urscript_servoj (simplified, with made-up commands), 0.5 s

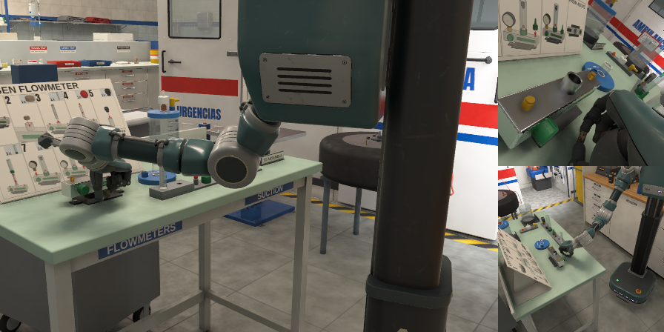R joints 31 12 -19 70 -30 -97 93, 606 -299 18, 10 -18 -98, 9 -98 19, 5, tips 18 32 106, 18 61 108, 7 44 66, -10 41 60, -21 41 54. Torso joints 767. Base. Camera -106 652 395, 34 -91 -25, -94 -35 2
servoj([0.5368, 0.2027, -0.3262, 1.2272, -0.5157, -1.6922, 1.6258])
rq_move(241)
set_thumb([0.018, 0.032, 0.106])
set_index([0.018, 0.061, 0.108])
set_middle([0.007, 0.044, 0.066])
set_ring([-0.010, 0.041, 0.060])
set_little([-0.021, 0.041, 0.054])
set_torso([0.767])
set_base([0.000, 0.000, 0.0000])

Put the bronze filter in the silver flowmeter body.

servoj([0.5237, 0.2751, -0.4055, 1.2949, -0.4544, -1.7401, 1.2804])
rq_move(249)
set_thumb([0.018, 0.034, 0.105])
set_index([0.019, 0.058, 0.106])
set_base([0.000, 0.000, -0.0002])
